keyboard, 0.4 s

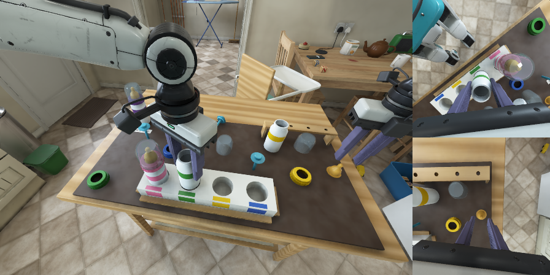R 400 360 275, 0 100 0, 94 0 -33, 36. L -44 332 223, 0 100 0, -78 0 63, 53. Base. Head 0 46. Camera 1308, 0 72 70, 100 0 0

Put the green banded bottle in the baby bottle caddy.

L> f30 x13
